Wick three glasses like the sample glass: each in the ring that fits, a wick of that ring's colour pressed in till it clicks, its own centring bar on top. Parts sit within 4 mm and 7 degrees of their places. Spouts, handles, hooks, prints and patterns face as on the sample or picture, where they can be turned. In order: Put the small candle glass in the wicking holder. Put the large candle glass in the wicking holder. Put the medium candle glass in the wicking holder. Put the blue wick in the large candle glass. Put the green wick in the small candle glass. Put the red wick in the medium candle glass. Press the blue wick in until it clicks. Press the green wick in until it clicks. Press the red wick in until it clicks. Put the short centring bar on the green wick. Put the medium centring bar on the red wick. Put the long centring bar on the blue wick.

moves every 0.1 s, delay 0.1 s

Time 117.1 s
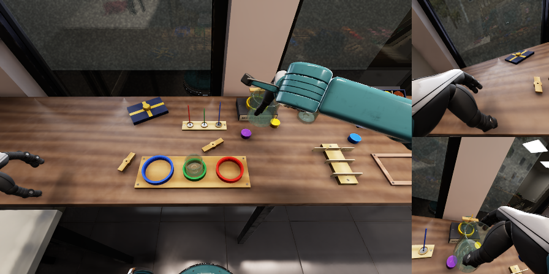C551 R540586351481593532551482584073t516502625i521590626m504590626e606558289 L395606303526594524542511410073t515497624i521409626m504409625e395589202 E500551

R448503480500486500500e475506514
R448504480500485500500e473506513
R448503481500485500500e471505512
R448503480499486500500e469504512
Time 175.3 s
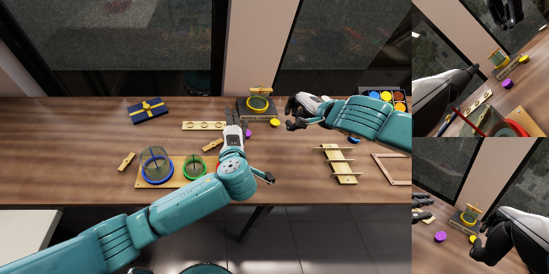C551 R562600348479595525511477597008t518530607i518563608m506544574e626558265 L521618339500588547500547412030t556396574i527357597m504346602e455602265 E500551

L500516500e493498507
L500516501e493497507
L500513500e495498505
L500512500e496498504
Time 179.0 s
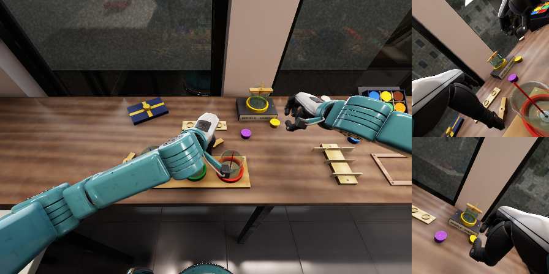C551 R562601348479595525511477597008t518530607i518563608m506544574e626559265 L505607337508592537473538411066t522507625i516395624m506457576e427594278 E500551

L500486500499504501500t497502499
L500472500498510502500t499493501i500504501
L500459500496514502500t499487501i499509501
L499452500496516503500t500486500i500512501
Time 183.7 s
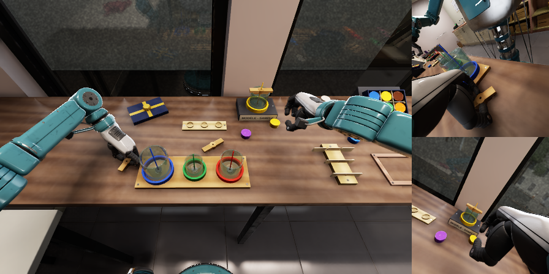C551 R562601348479595525511477597008t518530607i518563608m506544574e626559265 L437634331494599487407499538015t517474606i517433608m506456574e404577282 E500551

L500500500500500500500t501496501m500500501
Li500504501
Lt500501500i500501500
Lt500499498i500502498m500500498
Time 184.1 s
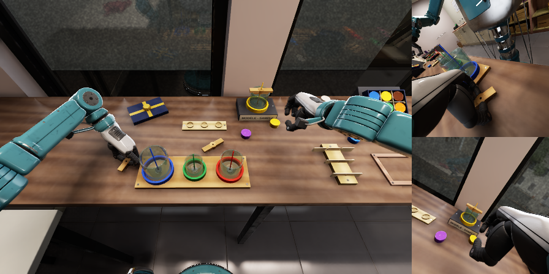C551 R562601348479595525511477597008t518530607i518563608m506544574e626559265 L437634331494599486407499538009t518471607i518437608m506457574e404577282 E500551

Lt500496497i501504497m500500497
Lm500500497
Lt500495498i501505498m500500497
Lt500496499i501506498m500500497
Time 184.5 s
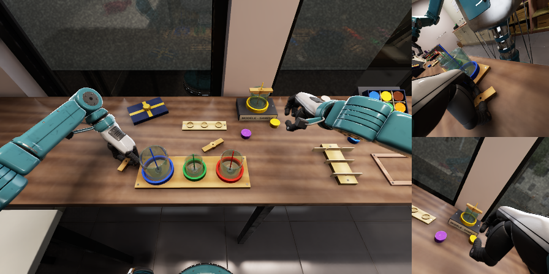C551 R562601348479595525511477597008t518530607i518563608m506544574e626559265 L437634331494599486407499537008t518470606i518437607m506456571e404577282 E500551

Lm500500497
Lm500500497
L500499500
L500492500t500496498m500500497
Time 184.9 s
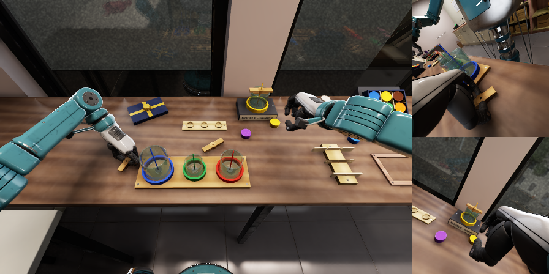C551 R562601348479595525511477597008t518530607i518563608m506544574e626559265 L437634331494599486407499537008t518470606i518437608m506456568e404577282 E500551

L500483500
L500474500m500500497
L500470500
L500474500e492489501
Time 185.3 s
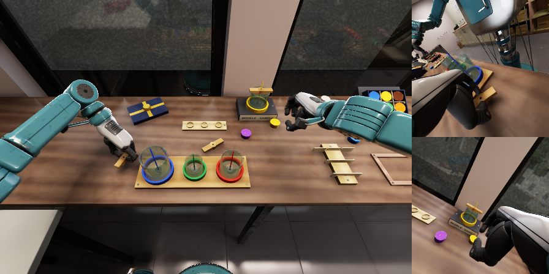C551 R562601348479595525511477597008t518530607i518563608m506544574e626559265 L437626331494599487407499537008t518470606i518437608m506456564e402575282 E500551

L500481499m500499499
L500490500
hold
L501500500
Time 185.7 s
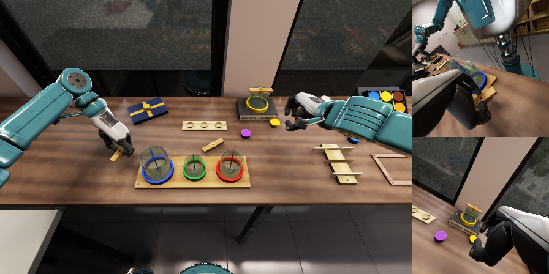C551 R562601348479595525511477597008t518530607i518563608m506544574e626559265 L437619331494599487407499537008t518470606i518437608m506455563e400572283 E500551

hold
L500498500500499500500
L500488499500495500500
L501477499500490500500
L503469499500485500500
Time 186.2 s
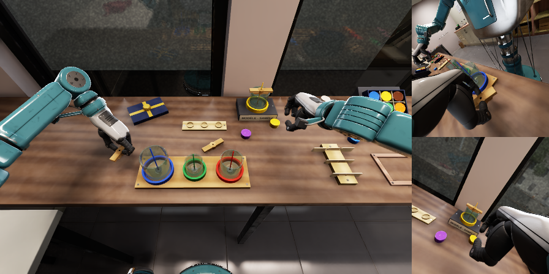C551 R562601348479595525511477597008t518530607i518563608m506544574e626559265 L437617330494599486406499535008t518470606i518437608m506455563e399571282 E500551

L505466499500482499500
L507468498500481499500
L509472498500481499500
L512477498500481499500
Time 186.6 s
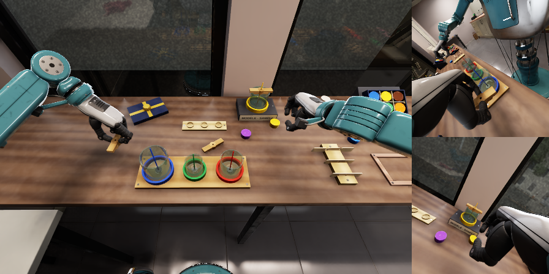C551 R562601348479595525511477597008t518530607i518563608m506544574e626559265 L439605330497599486401499514008t518470606i518437608m506455563e393569278 E500551

L515481497500481500500
L517487497500481500500
L519491497501481499500
L522496496500481499500
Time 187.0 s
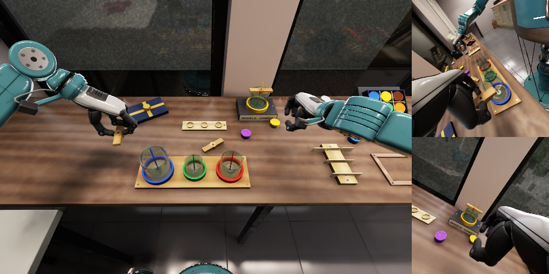C551 R562601348479595525511477597008t518530607i518563608m506544574e626559265 L445595329502599486402500482008t518470606i518437608m506455563e389568274 E500551

L525500496500482499500
L530502495500482499500
L533503494500482499500
L529502495501484500500
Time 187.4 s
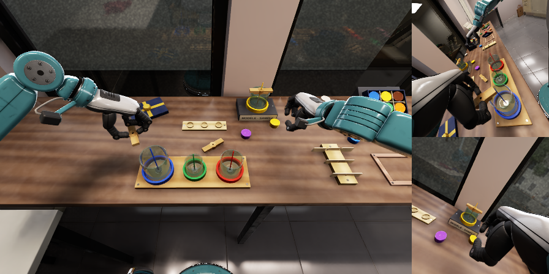C551 R562601348479595525511477597008t518530607i518563608m506544574e626559265 L456595327506599488410500456008t518470606i518437608m506455563e388570272 E500551

L523502497500485500500
L519502497500484499500
L518501497500482499500
L518501497500482500500
